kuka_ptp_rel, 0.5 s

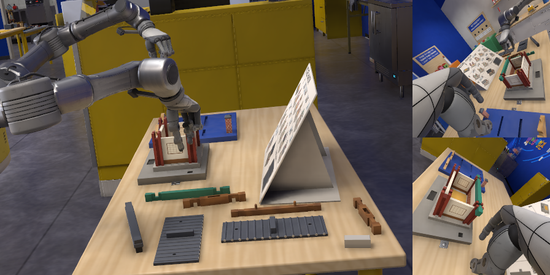R joints 87 63 -74 106 100 -51 -2, 665 -126 111, 1 0 -100, 45 89 1, 24, tips 14 22 134, 16 79 135, 7 47 80, -11 43 71. L joints 63 97 -43 97 136 -62 -38, 598 423 239, 16 -23 -96, -55 78 -28, 22, tips 14 -24 134, 17 -78 135, 7 -47 80, -11 -43 71. Torso joints 527. Base. Camera 724 -1599 536, 0 96 -27, 99 -3 -11

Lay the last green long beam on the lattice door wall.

R: PTP_REL {A1 -7.57, A2 0.22, A3 5.06, A4 -9.42, A5 15.66, A6 -9.42, A7 -35.45}
R: GRIP(24.3)
L: GRIP(21.9)
